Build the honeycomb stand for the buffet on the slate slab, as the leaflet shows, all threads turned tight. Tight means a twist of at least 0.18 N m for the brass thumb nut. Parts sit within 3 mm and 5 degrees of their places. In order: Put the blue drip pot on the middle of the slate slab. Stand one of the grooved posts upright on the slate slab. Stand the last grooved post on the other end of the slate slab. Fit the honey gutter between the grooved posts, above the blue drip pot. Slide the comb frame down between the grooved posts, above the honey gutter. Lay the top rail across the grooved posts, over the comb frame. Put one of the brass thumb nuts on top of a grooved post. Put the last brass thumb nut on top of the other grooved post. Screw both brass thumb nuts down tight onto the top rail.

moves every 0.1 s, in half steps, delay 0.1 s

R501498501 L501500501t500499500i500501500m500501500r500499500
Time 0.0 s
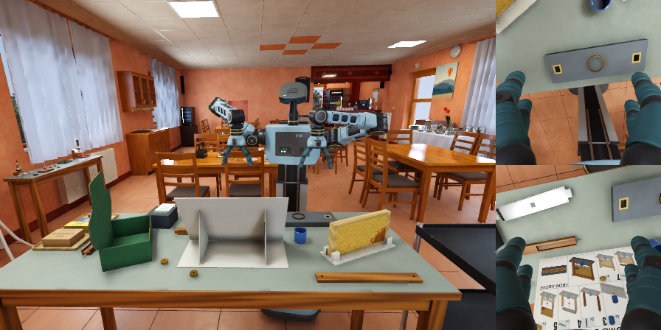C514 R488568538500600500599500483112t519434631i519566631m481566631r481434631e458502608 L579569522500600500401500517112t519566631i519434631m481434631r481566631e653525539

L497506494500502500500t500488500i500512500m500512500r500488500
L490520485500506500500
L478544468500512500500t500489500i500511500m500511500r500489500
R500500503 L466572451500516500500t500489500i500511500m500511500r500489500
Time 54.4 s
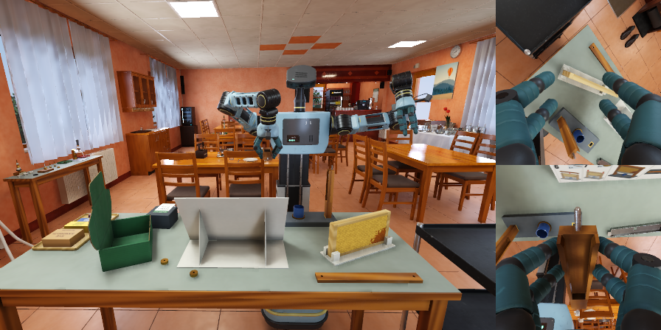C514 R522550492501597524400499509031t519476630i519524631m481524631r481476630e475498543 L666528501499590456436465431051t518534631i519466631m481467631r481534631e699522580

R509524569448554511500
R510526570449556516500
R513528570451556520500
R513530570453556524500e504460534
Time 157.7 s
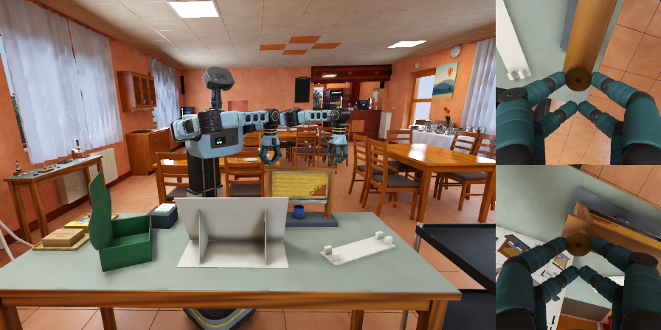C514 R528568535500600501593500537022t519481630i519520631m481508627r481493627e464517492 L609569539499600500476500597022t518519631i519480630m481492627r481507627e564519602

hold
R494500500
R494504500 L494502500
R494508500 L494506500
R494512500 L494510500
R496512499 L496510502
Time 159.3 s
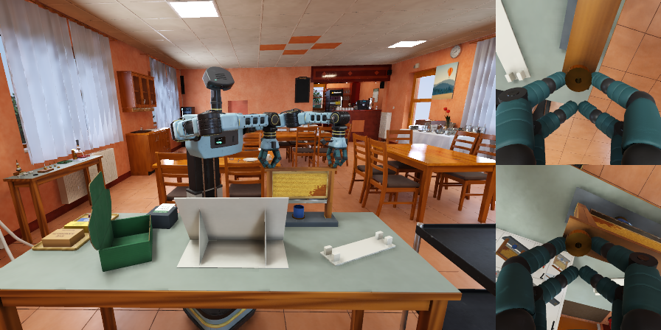C514 R527572535500600501593500537022t519481631i519519630m481508627r481493627e464518491 L609572539499600500476500597022t518519631i519481630m481492627r481507627e564520602

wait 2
R489500497500548500500 L496500493500548500500
R482502496500598500500 L497500483500596500500
R474502498500634500500 L492502476500634500500
R472502504499648499500 L488500475500648500500
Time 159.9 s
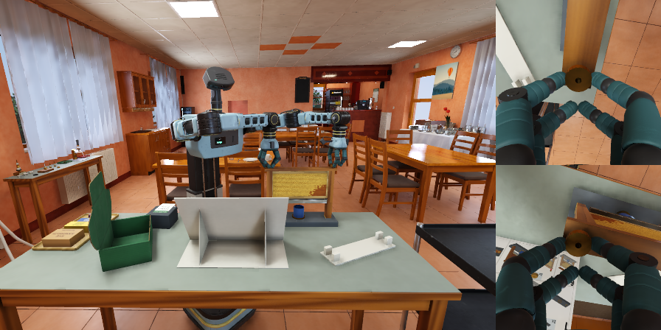C514 R526572534500600500599500516022t519481631i519519630m481508627r481493627e463518491 L609572538498600500497500600022t519519631i519481630m481492627r481507627e564521600

R473500511499652499500 L482500478500654500500
R476500513500656500500e494482500 L480500481500654500500
R479502519500656500500e499480504 L476500485499654501500
R484500523500656500500e505478510 L471500489499654501500
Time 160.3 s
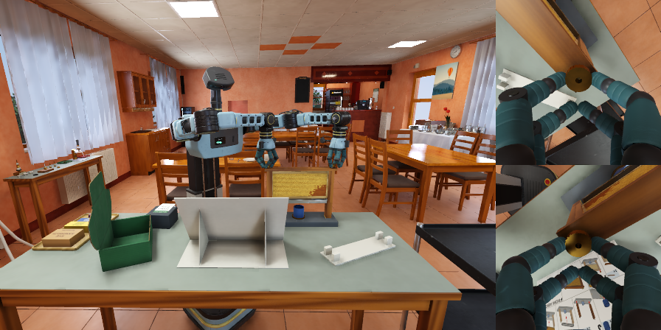C514 R522572536501600500570499429022t519481631i519519630m481508627r481493627e461515490 L607572534499600501580500560022t519519631i519481630m481492627r481507627e561521595

R489502526500654500500e507478513 L470500497499656501500
R495500526500654500500e510478515 L469500501500656500500
R501500525500654500500e515480519 L471500508500654500500
R506500525500656500500e516478524 L472500512500654500500
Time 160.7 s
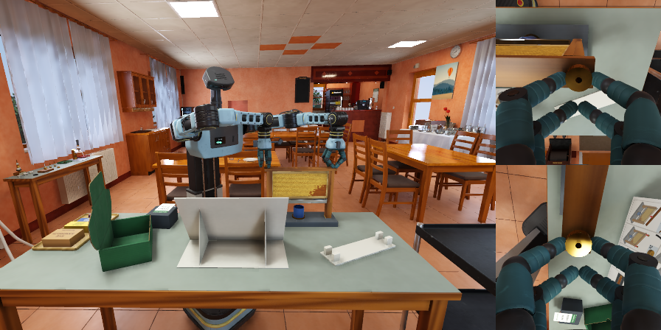C514 R521572540500600499490499400022t519481631i519519630m481508627r481493627e462511492 L603572533500600502597501477022t519519631i519481630m481492627r481507627e563521599

R512502522500656500500 L475500518499654501500
R517500519500656500500 L479500522499654501500
R520502514500654500500t500507499i500485495 L484500526499654501500
R521500509500654500500 L489500526500654500500
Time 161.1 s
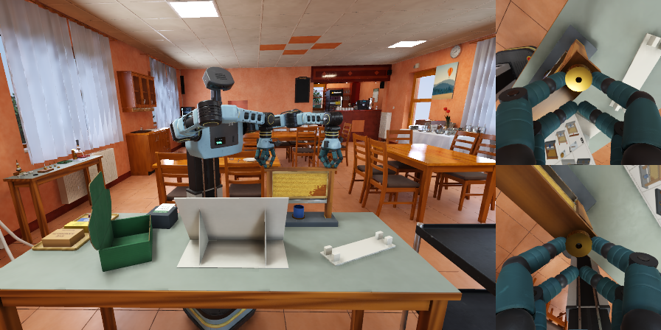C514 R523572543499600499423499436022t519481630i519520630m481508627r481493627e464508495 L600572535501600501554500416022t519519631i519481630m481492627r481507627e565521604

R521502504500654500500 L496500527500654500500
R521500498500654500500 L502500527501654501500
R521502492499656499500 L506500525501656501500
R521502487500656500500e506476520 L512500522501656501500
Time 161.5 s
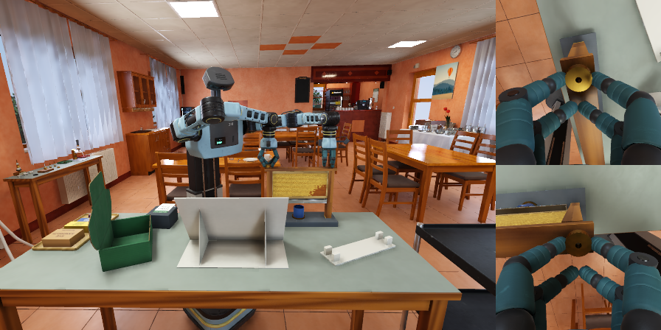C514 R527572544499600500404499528022t518481631i519519630m481508627r481493627e467504500 L599572540502600500460500408022t519519631i519481630m481492627r481507627e568522611

R517502483500656500500 L516500518500656500500
R512500478501654499500 L520500514500654500500
R506500476499654499500 L521500506500654500500
R501500473500654500500 L523500502500654500500
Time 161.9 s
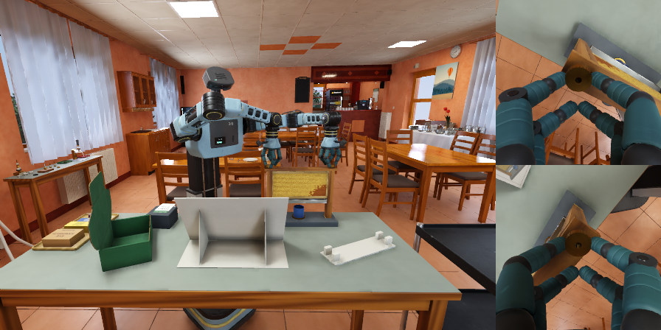C514 R530573541499600501451499587022t518481631i519519630m481508627r481493627e467501502 L602573543501600498407500462022t519519631i519481630m481492627r481507627e568522613

R495502473500654500500 L521500495500656500500
R489502476501648499500t500506498i500490496 L520500491500648500500t500494499i500510497
R490500482499606499500t500502499i500496499 L511500491501606499500t500498500i500503499
R493500490500560500500t500499500i500501500m500501500r500499500 L503500494501560499500t500501500i500499500m500499500r500501500
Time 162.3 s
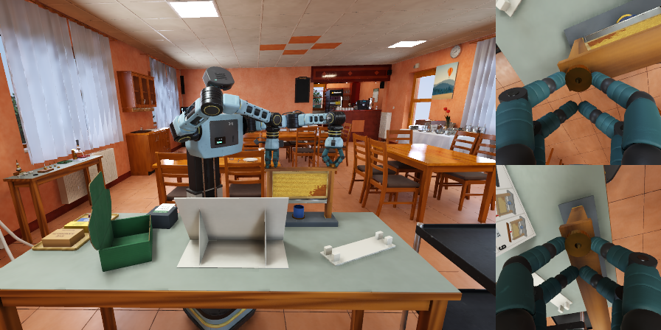C514 R530573537500600501534499594022t518481631i519519630m481508627r481493627e465496503 L606573542499600498411500546022t519519631i519481630m481492627r481507627e567523610

Rt500497500i500503500m500503500r500497500 Lt500503500i500497500m500497500r500503500
Rt500495500i500505500m500506500r500494500 Lt500505500i500495500m500494501r500506501
Rt500493500i500507500m500512503r500487503 L497498500t500506500i500494501m500488503r500513503
Rt500496500i500505500m500512503r500487503 Lt500503500i500496500m500488503r500513503
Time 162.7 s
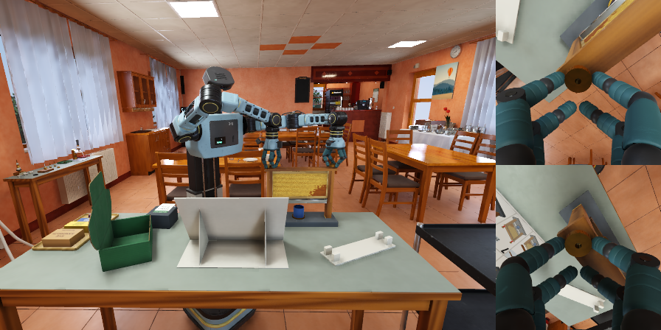C514 R530573536500600501557499582028t518478631i519522631m481511627r481490627e464494504 L607573542499600499426500567028t519522631i519478630m481489627r481510627e567523608

Ri500501500m500511503r500489503 Li500499501m500489503r500511503
R496498502500492497500t500501500m500507502r500493502 L493498502500492500500m500493502r500507502
R500498508500452497500r500495501 L489498506500450500500r500505501
R505498515500404500500 L482496510500404500500e505492515
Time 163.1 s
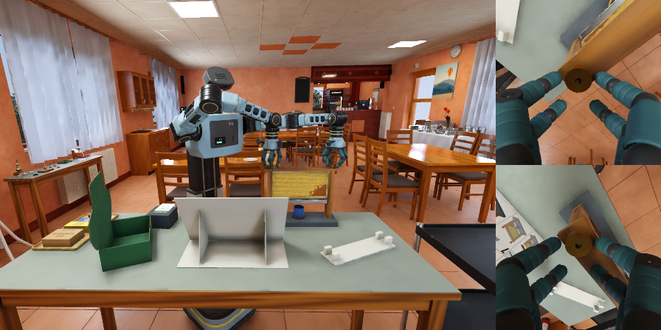C514 R530573536500600501557499582036t518474631i519526631m481523630r481478630e464494504 L607573542499600499426500567035t519526631i519474631m481477630r481522630e567523608

R505498521500368500500m500502500 L476496511500368500500m500498500
R499498524500352500500 L472496506500354500500
R494498524500348500500m500501500 L472498501500348500500m500499500
R488498524500346500500 L470498497500346500500
